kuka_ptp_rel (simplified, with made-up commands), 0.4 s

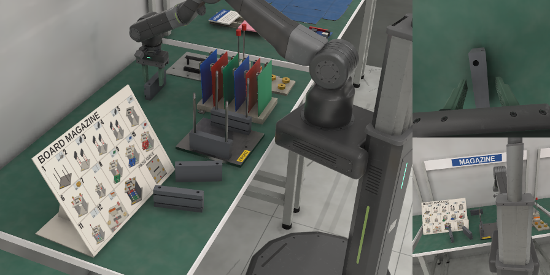R joints -12 73 46 0 61 82, 749 76 851, 0 0 -100, 94 33 0, 50. Torso joints 537. Base. Camera -678 1440 1906, 54 -63 -55, -76 -65 0

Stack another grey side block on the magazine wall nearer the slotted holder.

PTP_REL {A1 0.01, A2 0.31, A3 -0.06, A4 -0.01, A5 -0.22, A6 0.00}
GRIP(10.3)
